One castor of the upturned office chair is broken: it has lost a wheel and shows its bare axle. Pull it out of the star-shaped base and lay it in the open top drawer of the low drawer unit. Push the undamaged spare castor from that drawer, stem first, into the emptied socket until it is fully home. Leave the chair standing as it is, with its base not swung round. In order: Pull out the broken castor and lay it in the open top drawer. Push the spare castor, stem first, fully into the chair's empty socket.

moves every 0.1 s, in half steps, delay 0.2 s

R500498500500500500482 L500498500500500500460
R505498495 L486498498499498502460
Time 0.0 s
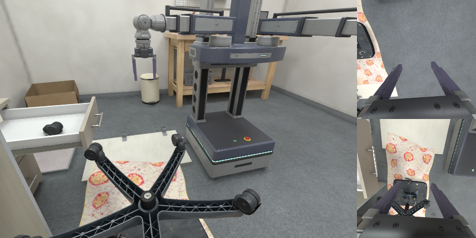C527 R462559470500600500596500527080e483497484 L696559383500600500596500527080e689497407

R509498488 L462498494497494505460
R518498478500498500500 L431498488496488509500
R523498467500496500500 L401498482494482513500
R529498462 L381496481496478515460
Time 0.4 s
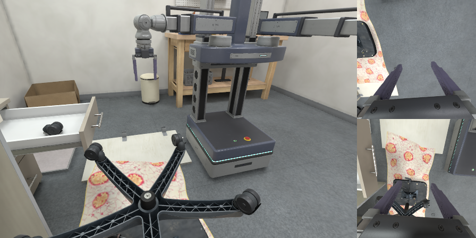C527 R464559468500600500596500527071e484497482 L689559382497600498595503531071e685497407

R529498460500496500500 L377496482498478516460
R531498461 L374494483497478518460
R529498460500496500500 L374492485499478518460
R529498460498496499500 L377492488501478519465
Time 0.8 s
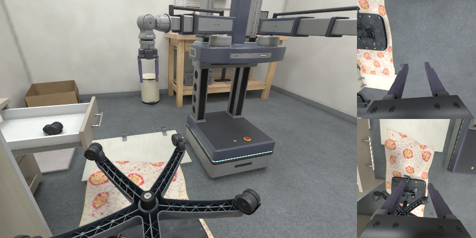C527 R470559460500600501595500530062e489497476 L665559378487599495588514545035e669497406

R529498460498496499500 L376490490501478519500
R531498461 L376490492503478519500
R531498461500498500500 L375488494505478520500
R530498458500496500500 L376488492506478518500
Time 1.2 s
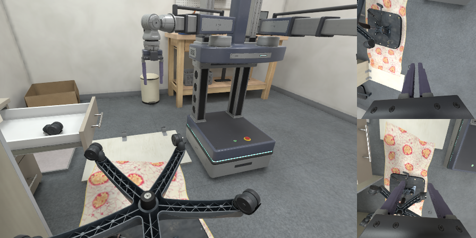C527 R475559452500600500595500532062e493497470 L640557375476597493578524558000e654497405

R529498460500496500500 L375486494508480519500
R529498460500496500500 L374486498509480519500
R531498461500496500500 L376484500509480519500
R529498460498496499500 L376482500511478520500
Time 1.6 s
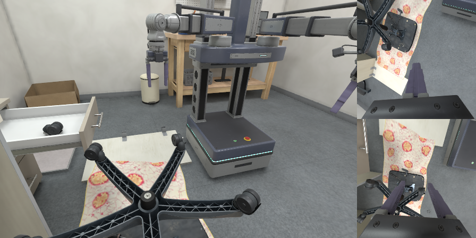C527 R481559445500600500594500534062e497497464 L618555374466594493567529568000e642497404

R529498460498496499500 L378482501513480520500
R531498461 L379480503513480520500
R531498461500496500500 L379480505516480519500
R531498461 L376480507518480519500
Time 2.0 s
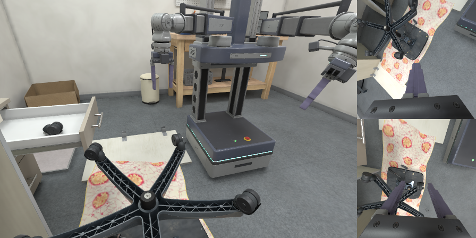C527 R487559436500600500593500537062e502497456 L589552374454589496551530581000e622497401

R529498460500496500500 L376478507518482517500
R529496460 L378476509518482517500
R529496460500496500500 L380474509520482518500
R531498461 L379474511522482518500
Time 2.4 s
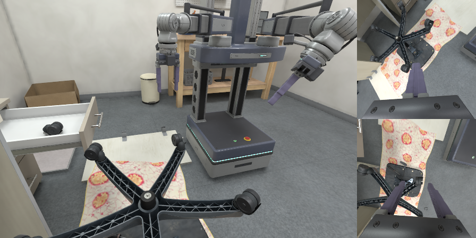C527 R493559428500600500592500539062e507497449 L564549375444583499536525590000e606497400

R531498461498496499500 L380474509525482517500
R531498463498496499500 L379472511525482515500
R529498460500496500500 L381472512527484515500
R526498465 L395474514523486514500
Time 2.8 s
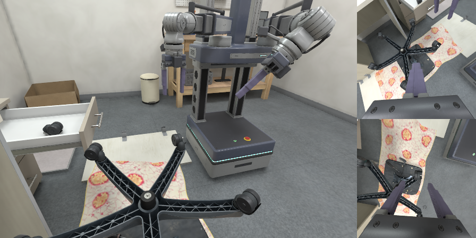C527 R499559420500600500591500542062e511497442 L540544376435576505522512597000e589497397

R522496473500498500500 L417478509520488511500
R514496485 L450484508
L481490503505498503500
L498494501
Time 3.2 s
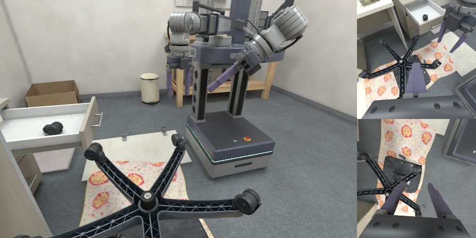C527 R503559414500600500590500543062e515496436 L522540378429570509513500599000e576496396

hold
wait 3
L504496501
hold
hold
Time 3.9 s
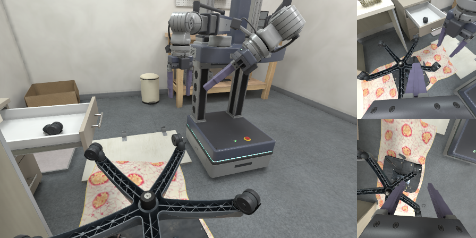C527 R503559414500600500590500543062e515496436 L521540378428569510513500599000e576496395

hold
L502498501
R502504501e499508502 L502504501e499508502
R502516501e499520502 L502516501e499520502
R502532501e499534502 L501530502e501534502
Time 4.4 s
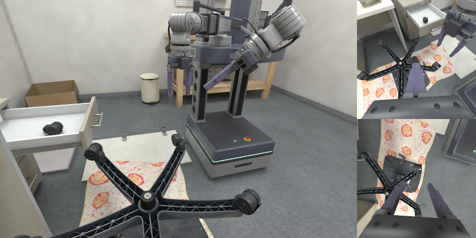C527 R503560414500600500590500543062e515497436 L522540378428569510513500599000e576497395

R501544502e499542502 L502542501e499542502
R501554502e499548502 L502554501e496548501
R502560501e498548499 L502560501e493548502
R500560500e498548499 L499556502e493548502
